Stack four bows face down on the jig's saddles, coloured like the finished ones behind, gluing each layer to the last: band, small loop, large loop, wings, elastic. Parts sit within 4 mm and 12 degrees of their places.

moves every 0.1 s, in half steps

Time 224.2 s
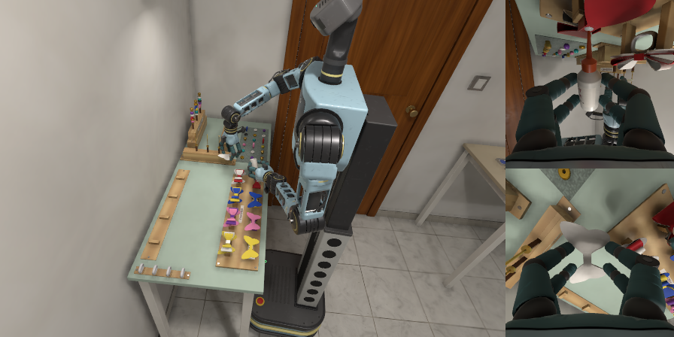C541 R487714523500600500568500426041t518472631i519529631m481529631r481471631e547632560 L517715503459531586410500457027t519521631i519477631m481478631r481521631e554667387

L499456476i503507498e525498469
L496450444500498500500i503507498e507496435
R511498491500496500500 L493454406500496500500i503507498e499490401
R522498479500490500500 L490466374500494502500i503507498e509478384
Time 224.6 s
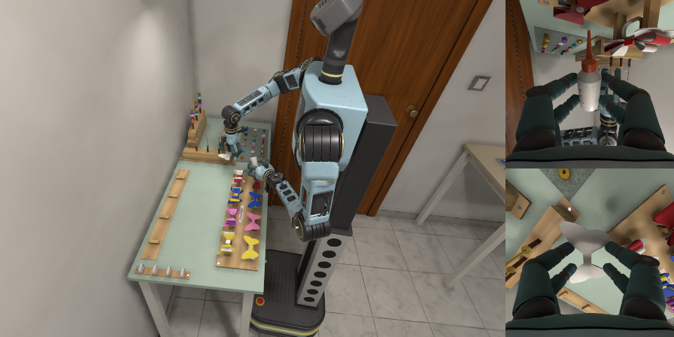C541 R487714523500600500568500427041t518472631i519529631m481529631r481471631e547632560 L517708496458531585410500456027t519521631i519478631m481478631r481521631e556667378

R546498463500478500500 L488478356502492502500i503507498e529466380
R572498444500466498500 L485484349502492502500i503507498e543456384
R596498427500452498500 L487486352502492502500i503507498e536448391
R615500415500444496500 L488488362500492502500i503507498
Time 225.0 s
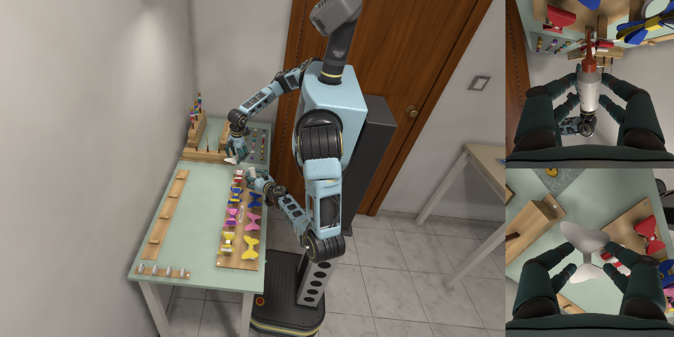C541 R497714515501600500579499439041t518472631i519529631m481529631r481471631e550632562 L514706472455531584412500452027t519521631i519478631m481478631r481521631e561660359

R624502405498440496500 L489488386i503507498
R626506403498438496500 L490492413500494500500i503507498
R609524415498438496500 L494494444i503507498
R580552439498440496500 Li503507498
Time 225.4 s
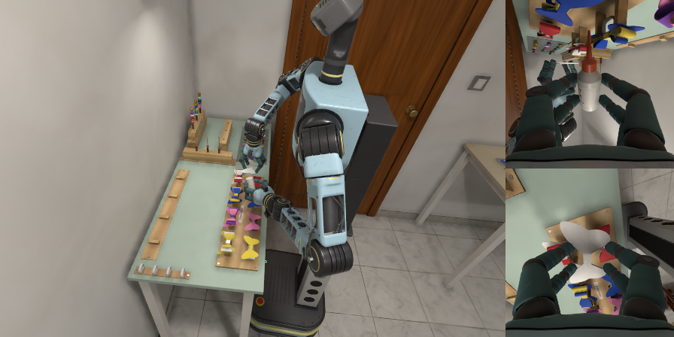C541 R516715500502600500595498469041t518472631i519529631m481529631r481471631e554635561 L513704456452531582414500450027t519521631i519478631m481478631r481521631e558653346

R548568464498450498500 L501498490i503507498
R524568483498468498500 Li503507498
R509550495500484500500 Li503507498
R504528498500494500500 Li503507498
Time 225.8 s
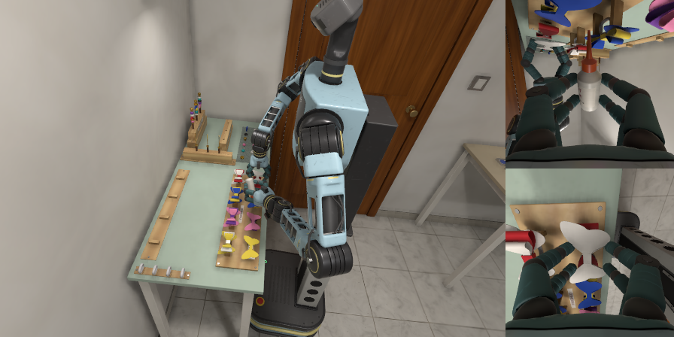C541 R522726496504600500600496491041t518472631i519529631m481529631r481471631e553640557 L513704455452531582414500449027t519521631i519478631m481478631r481521631e558652345

Li503507498
R502502500 Li503507498
Li503507498
Li503507498
Li503507498
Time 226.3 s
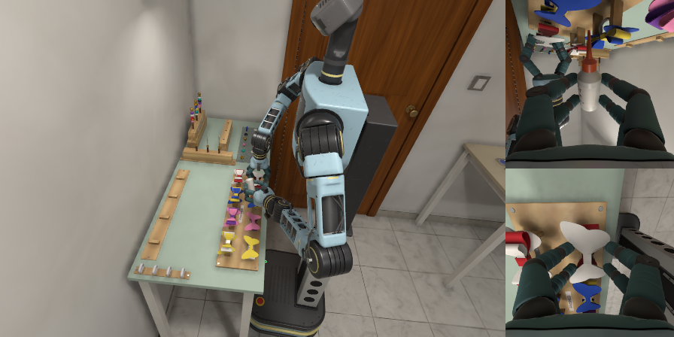C541 R522727496504600500600496492041t518472631i519529631m481529631r481471631e553640557 L513704455452531582414500449027t519521631i519478631m481478631r481521631e558652345

Li503507498
Li503507498
R500500502 Li503507498
Li503507498
Li503507498
Li503507498
Li503507498
Li503507498
R502500498t500502500i499496500m499496500r499503500 Li503507498
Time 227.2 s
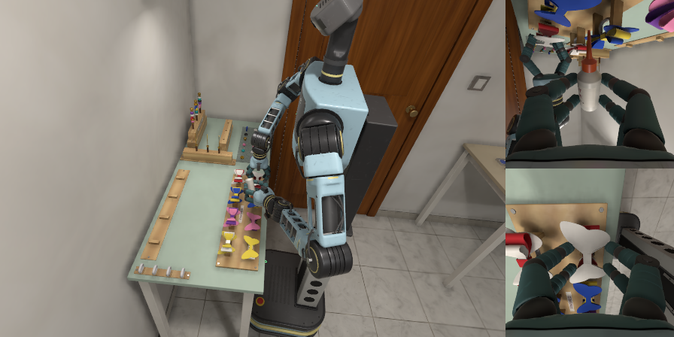C541 R522727496504600500600496492041t518472631i519529631m481529631r481471631e553640557 L513704455452531582414500449027t519521631i519478631m481478631r481521631e558652345

R502508498500500502500t500503500r499504500 Li503507498
R502516496m499495499 Li503507498
R502520498502500502500 Li503507498
R502520498i499495499 Li503507498
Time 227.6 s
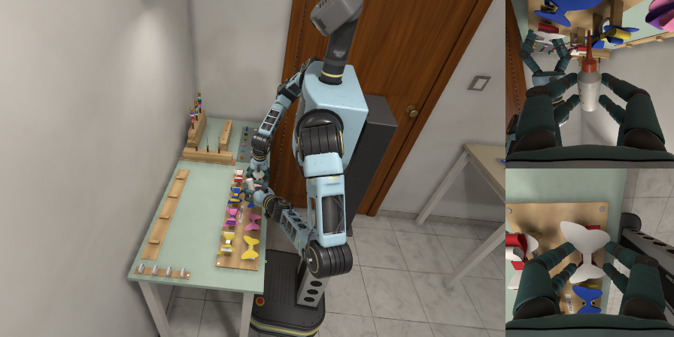C541 R522730496503600501600497492040t518472631i519528631m481528631r481472631e553641556 L513704455452531582414500449027t519521631i519478631m481478631r481521631e558652345

Li503507498
Li503507498
Li503507498
Li503507498
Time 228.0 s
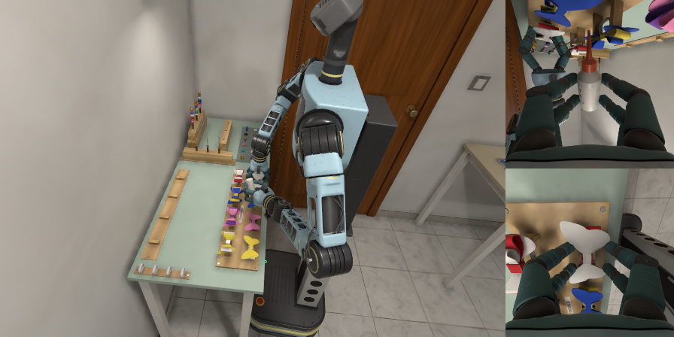C541 R522731496503600501600497492039t518472631i519528631m481528631r481472631e553642555 L513704455452531582414500449027t519521631i519478631m481478631r481521631e558652345

Li503507498
Ri499496499 Li503507498
Rt500501500i500498500m500498500r500502500 Li503507498
Rt500499500i500501500m500501500r500499500 Li503507498
Rt500498500i500503500m500503500r500498500 Li503507498
Rt500496500i500504500m500504500r500496500 Li503507498
Rt500494500i500506500m500506500r500494500 Li503507498
